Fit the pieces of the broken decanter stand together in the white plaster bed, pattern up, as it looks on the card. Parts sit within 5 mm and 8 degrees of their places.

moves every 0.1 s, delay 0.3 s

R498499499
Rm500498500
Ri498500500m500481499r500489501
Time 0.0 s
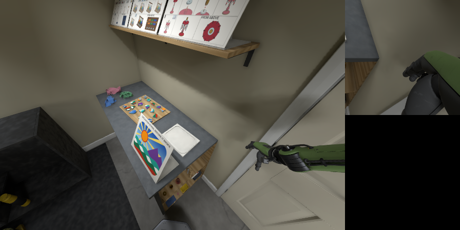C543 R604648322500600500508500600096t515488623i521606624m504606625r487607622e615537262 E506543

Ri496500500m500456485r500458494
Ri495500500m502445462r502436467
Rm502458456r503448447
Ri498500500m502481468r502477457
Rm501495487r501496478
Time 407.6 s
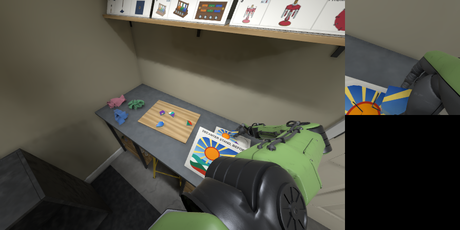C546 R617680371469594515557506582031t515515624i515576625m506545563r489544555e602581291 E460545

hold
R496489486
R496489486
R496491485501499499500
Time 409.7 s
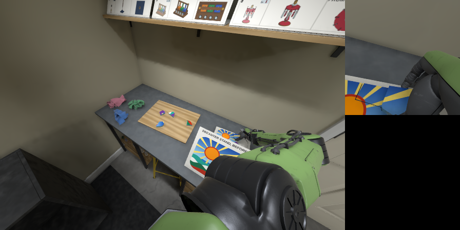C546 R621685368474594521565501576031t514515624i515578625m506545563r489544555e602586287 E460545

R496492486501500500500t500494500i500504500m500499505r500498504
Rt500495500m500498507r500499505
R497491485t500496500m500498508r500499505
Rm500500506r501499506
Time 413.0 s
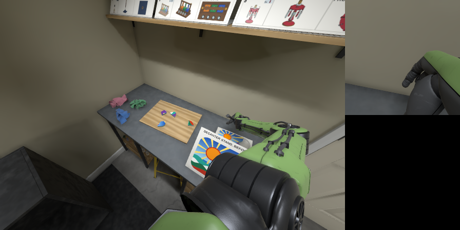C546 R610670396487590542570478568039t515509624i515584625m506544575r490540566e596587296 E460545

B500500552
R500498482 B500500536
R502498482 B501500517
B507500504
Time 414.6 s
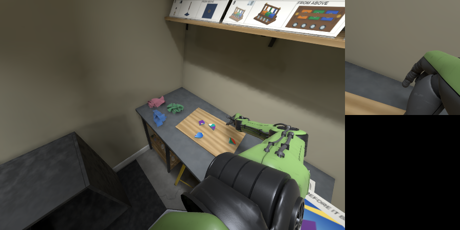C546 R611669397487590542570478568039t515509624i515584625m506544575r490540566e598589299 E460545

hold
hold
hold
hold
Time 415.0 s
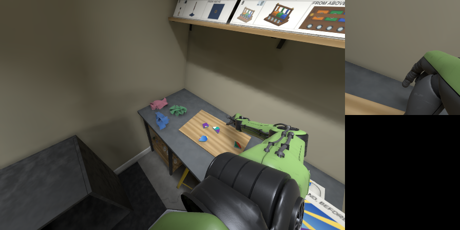C546 R611669397487590543570478568039t515509624i515584625m506544575r490540566e598589300 E460545

hold
hold
hold
hold
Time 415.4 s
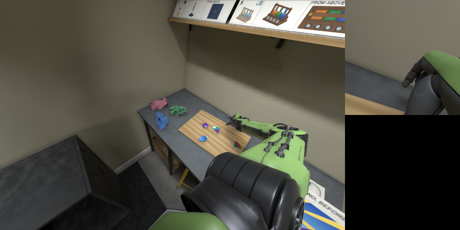C546 R611669397487590543570478568039t515509624i515584625m506544575r490540566e597589300 E460545

hold
R498502498
R499508497e500508500
R499515497e501515500
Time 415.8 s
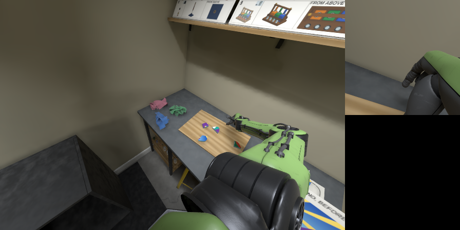C546 R610669397487589543570478568039t515509624i515584625m506544575r490540566e597589300 E460545

R499519498e501518500
R499516499e501515501
hold
hold
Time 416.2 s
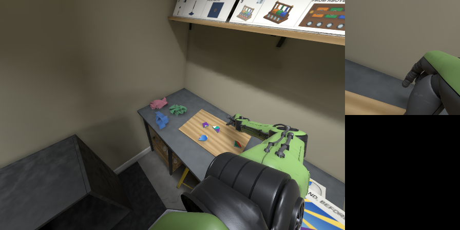C546 R611670397487590543570478568039t515509624i515584625m506544575r490540566e597590300 E460545

hold
hold
hold
R495497506503504499500
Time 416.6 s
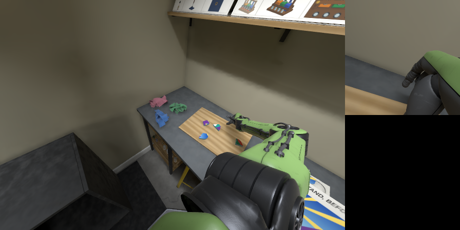C546 R611669397487589543570478568039t515509624i515584625m506544575r490540566e597588300 E460545

R489492515505509498500
R479489522506514497500
R471490525505517498500
R461496524501519501500
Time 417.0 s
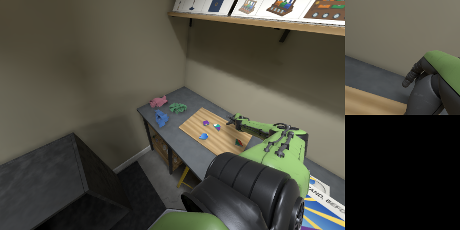C546 R610669398488589544571477567039t515509624i515584625m506544575r490540566e596589300 E460545

R453501520497520504500
R445509511490520506500
R441514502485518508500
R445519493483514508500
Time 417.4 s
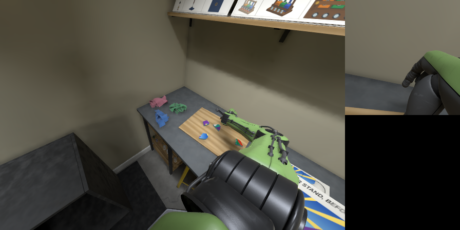C546 R600665408500586551583472547039t515509624i515584625m506544575r490540566e587600304 E460545

R455520487483511507500
R468518485485508505500
R478514487488505503500
R488508492
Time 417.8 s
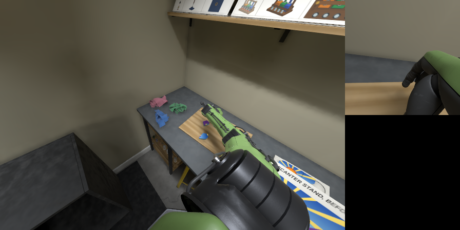C546 R578670408502594533595488529039t515509624i515584625m506544575r490540566e566611313 E460545

R495504497498501501500
hold
hold
hold
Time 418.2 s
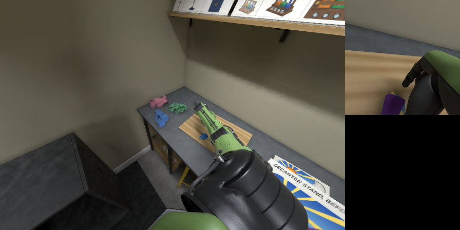C546 R568676403500599517597496522039t515509624i515584625m506544575r490540566e556613316 E460545

hold
hold
R499501501
hold
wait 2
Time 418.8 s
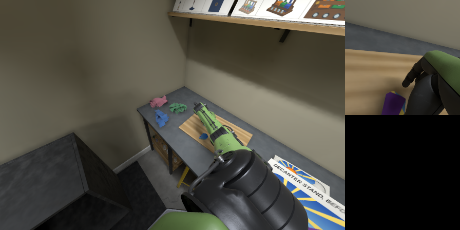C546 R568676403500599517598497522039t515509624i515584625m506544575r490540566e556613317 E460545

R498506499498500501500
R497512499497500502500
R497513499499500502500
R498511499501500501500
R500508499502499501500
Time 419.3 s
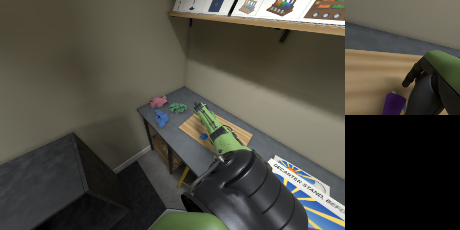C546 R568677403499599516598498522039t515509624i515584625m506544575r490540566e555612317 E460545

R500505499
hold
R499501500
hold
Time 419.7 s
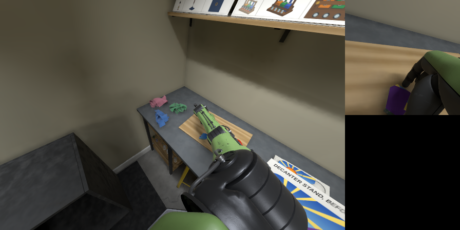C546 R568681403496599516598500522039t515509624i515584625m506544575r490540566e553613317 E460545

hold
Rt500504500i500496500
Rt500512500i500488500
hold
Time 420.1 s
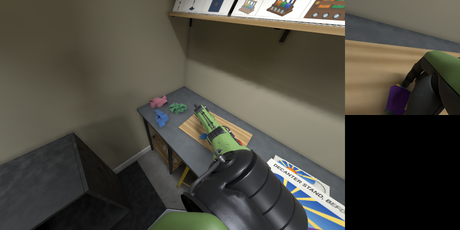C546 R568682403496599516597500523039t515509624i515584625m506544575r490540566e553613317 E460545

Rt500504500i501497500m500500499r500500499
Rt500505499i501495499m500500497r500500498
Rt501509498i502491498r500500497
Rt501509499m500500497r500500497
R499497499t501512498i501488498m500500497r500500497
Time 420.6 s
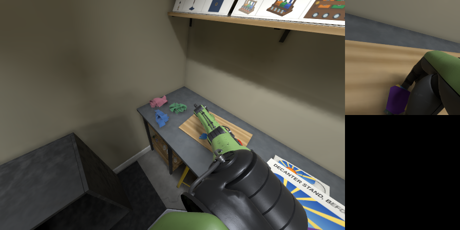C546 R568682403496599516597500523029t515516625i515577626m506544574r490540566e553613317 E460545

R498493499500501499500t501512499m500500497r500500497e501497501
R498486500499501498500m500500497r500500497e503499502
R498485500498501497500m500500497r500500497
R499487501
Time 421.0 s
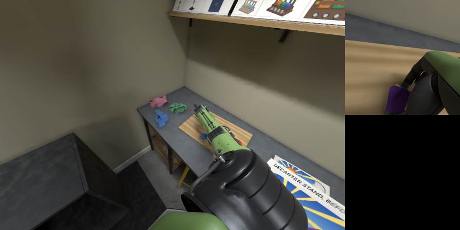C546 R568682402496599516597500523028t515516624i516576625m506544571r490540563e553613317 E460545

Rm500500497r500501497
hold
Rm500500497
Rm500501498r500501499
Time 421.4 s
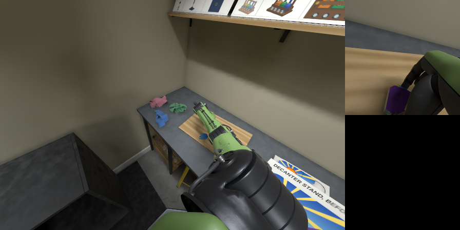C546 R568676403499599515598498521028t515517624i515576625m507544567r490540559e554612317 E460545

R498500500
hold
R498500500i501489499r500502499
R498500500
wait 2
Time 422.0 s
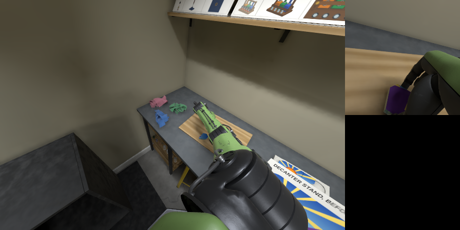C546 R568676403499599515598498521029t515517624i515576625m507545563r490542556e554612317 E460545

hold
R498499500
hold
R500497501501499499500
R505493507504496498500
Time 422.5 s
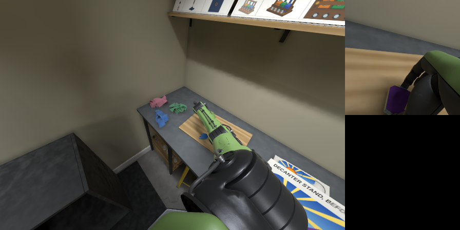C546 R568676403499599515598498521029t515517624i515576625m507545563r490544555e554612318 E460545

R512488514508492497500
R522484520512488495500
R530481522515484493500
R537481520515480491500
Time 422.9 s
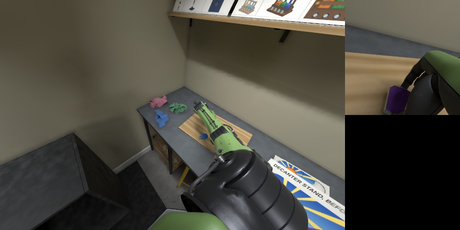C546 R569674405500598518597496525029t515517624i515576625m507545563r490544555e556612317 E460545

R541484514514478490500
R543488506510477490500
R543491499507477490500
R542495492504477490500
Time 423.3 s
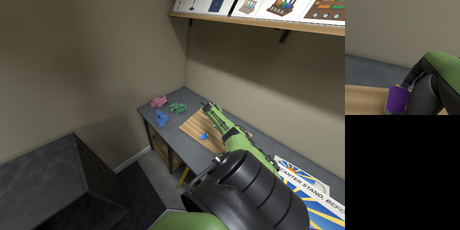C546 R582666414502593537587480545028t515517624i515576625m507545563r490544555e568609313 E460545

R540497487501477491500
R538499481497478491500
R535501476495478492500
R532502469492478494500
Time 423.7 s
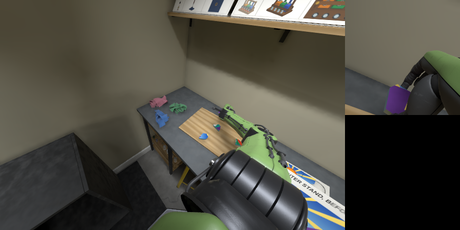C546 R600662414501589546564464568028t515517624i515576625m507545563r490544555e583601307 E460545

R530503464490479496500
R527503459488480498500
R523504453486480499500t502512498m500500499
R518506447484481501500
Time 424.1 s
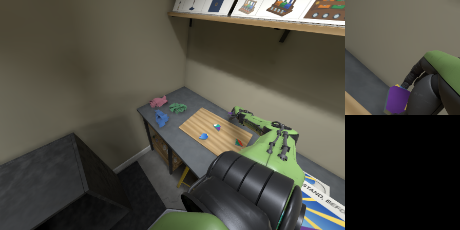C546 R615663405497592538536466587028t515517624i515576625m507545563r490544555e593591304 E460545

R513508442483482503500
R506509444484486506500
R501509449487489507500
R496508459490492506500
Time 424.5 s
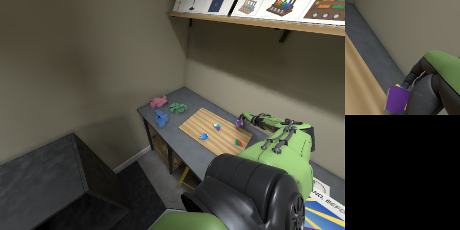C546 R625666385490598517510484598028t516517624i515576625m507545562r490544555e598584301 E460545

R494507470493495505500
R494503483496498503500
R495500492
hold
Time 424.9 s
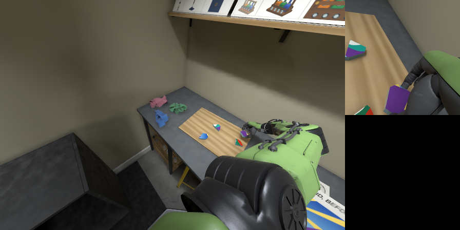C546 R627670367481598498496501600028t516517624i515577625m507545562r490544555e601582297 E460545

hold
hold
R498499498
B498500500
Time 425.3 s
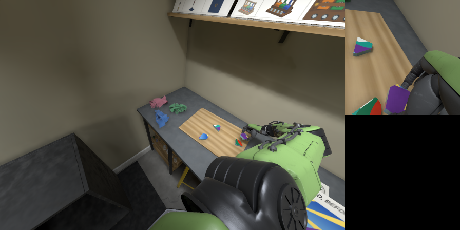C546 R626671364479598496495503600028t516517624i515577625m507545562r490544555e602582296 E460545

B491500500
B481500500
B470500501
B461500502
B451500503
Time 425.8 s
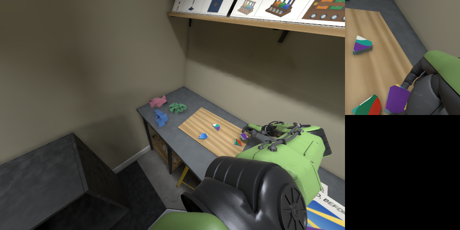C546 R627671363479598495495504600028t516517624i515577625m507545562r490544555e603582296 E460545

Rt500511498i501488498 B444500502
B438500501
B433500500
B429500500
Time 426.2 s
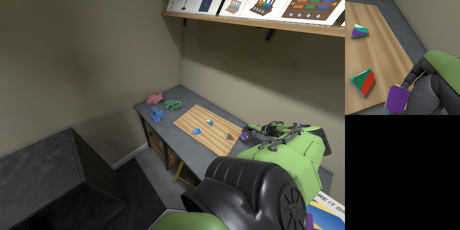C546 R626671363479598495495504600028t516517624i515577625m507545562r490544555e601582297 E460545

B427500500
B427500499
B429500499
B432500499
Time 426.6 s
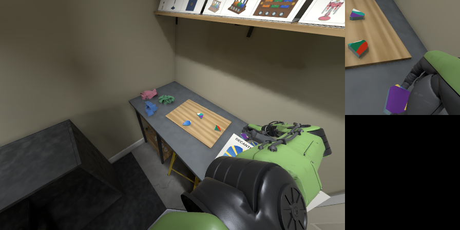C546 R626671364479598496495503600028t516517624i515576625m507545562r490544555e600582298 E460545

B436500499
B442500499
B449500499
B457500499
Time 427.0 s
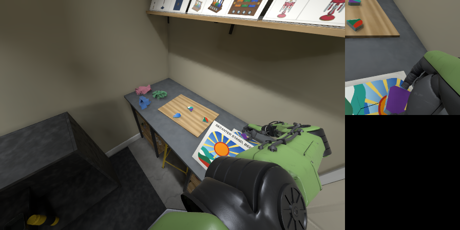C546 R626671364479598496495503600028t516517624i515576625m507545562r490544555e600582298 E460545

B466500499
B477500499
B488500499
hold
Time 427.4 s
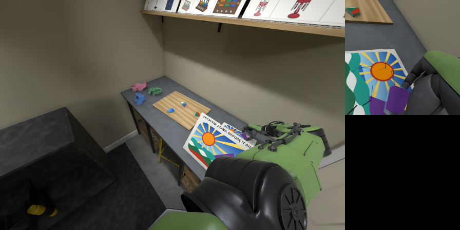C546 R626671364479598496495503600028t516517624i515576625m507545562r490544555e601582297 E460545

hold
hold
hold
hold
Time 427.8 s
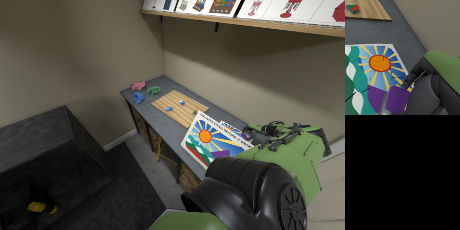C546 R626671364479598496495503600028t516517624i515576625m507545562r490544555e602582296 E460545

hold
hold
hold
R498500497
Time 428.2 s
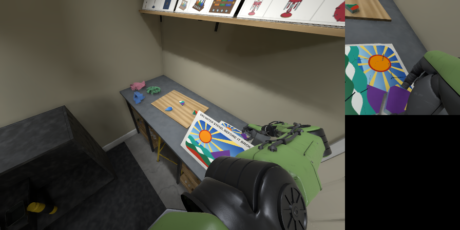C546 R626671364479598496495503600028t516517624i515576625m507545562r490544555e602582296 E460545

R498505497e500506500
R498510497e500511501
R499509498e500511501
R499503498
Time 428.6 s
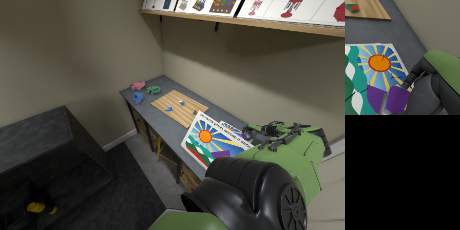C546 R626671363479598496495503600028t516517624i515576625m507545562r490544555e602582295 E460545

hold
hold
R498502496502501500500
R497507496503502500500
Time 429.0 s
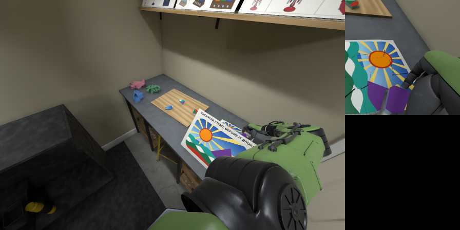C546 R626671363479598495495504600028t516517624i515576625m507545562r490544555e602582295 E460545

R497508496
R497505497502501499500
R498504497501500498500
R498503498501500498500
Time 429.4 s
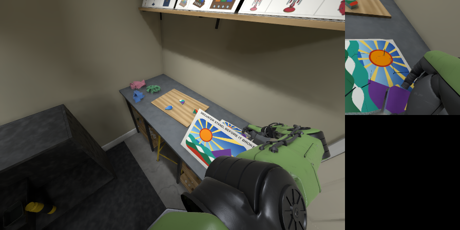C546 R626673363479598498497501600028t516517624i515576625m507545562r490544555e602584294 E460545

R496502499501500498500
R495501500
R494499501
R495499501
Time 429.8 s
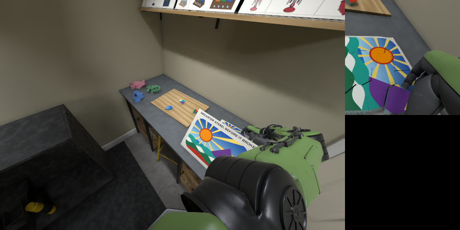C546 R626675363481598500497500600028t516517624i515576625m507545562r490544555e602585294 E460545

hold
hold
hold
Rt500506499i501495499
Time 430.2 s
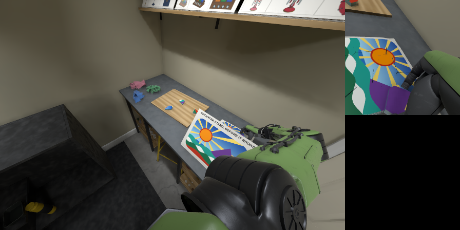C546 R624676365482598500497499600029t515516624i515576625m507545562r490544555e602585294 E460545

Rt500499500i500499500
Rt500499500i500502500
Rt500498500i500503500
Rt500497500i500504500
Rt500496500i500504500
Rt500497500
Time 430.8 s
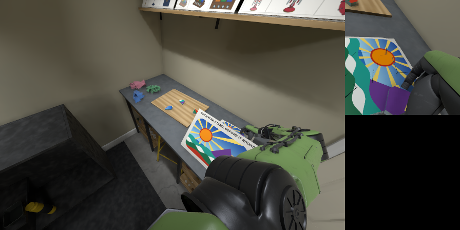C546 R624676365482598500497499600031t515514624i515577625m507545562r490544555e602585294 E460545

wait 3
R498497498
R498494498499500502500
R499489498499499503500m500499504r500498503
R499485497498499505500i500501500m500498507r500497506
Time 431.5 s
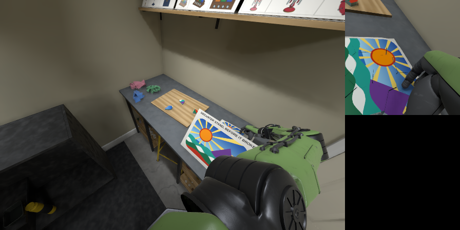C546 R624676365482598500497499600037t515511624i515581625m507545562r490544555e602585294 E460545

R499486497499499504500m500499509r500498507
Rr500498506
Rt500501500m500501505r500499505
R498499497500500500500
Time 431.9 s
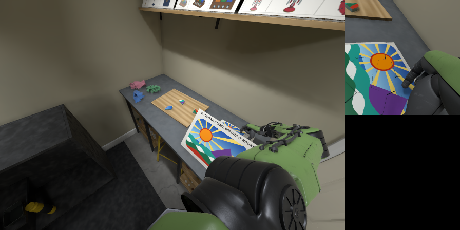C546 R624671365477597497496502600037t515511624i515582625m507543567r490541560e602583295 E460545

hold
hold
R495493508501499498500t500497500i500503500
R492487520503498495500
R485483533505497493500
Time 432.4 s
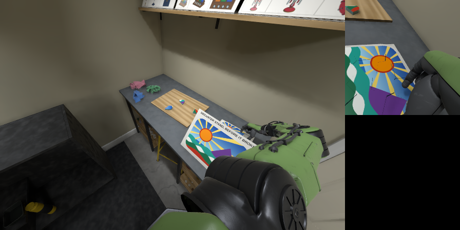C546 R624671365476597497495502600037t515511624i515582625m507544574r490540566e602583295 E460545

R479483540507497491500
R470484545508498491500
R465485544510499491500
R460485542511500493500
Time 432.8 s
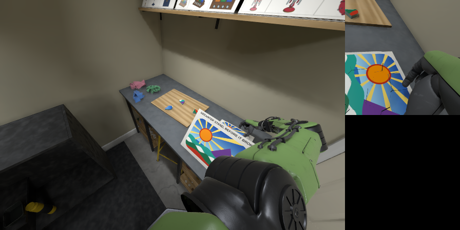C546 R622667373481598500493499600040t515509624i515585625m507544574r490540566e601580299 E460545

R459484539511501493500
R461483534510501494500
R466483527510501495500
R474484519508501496500
